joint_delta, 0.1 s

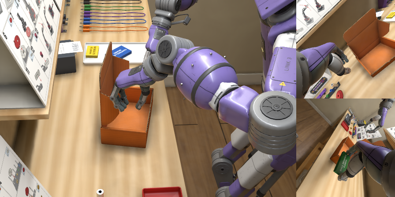R joints 56 56 -59 128 61 -51 -31, 375 -83 116, 31 2 -95, 4 100 4, 80, tips 13 2 125, 21 97 127, 5 96 125, -13 94 122. L joints 68 73 -56 134 50 -66 48, 422 217 203, 2 0 -100, -97 25 -2, 21, tips 15 -29 125, 21 -64 126, 4 -65 125, -13 -65 121. Torso joints 480. Base. Camera 384 1090 909, 0 -79 -62, -100 -2 4

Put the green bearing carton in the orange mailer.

R510386481486397432592485t500520500i500492501m499491499r500500500 L499501500500500501500501t500499500m500500501r500499500 B500500500
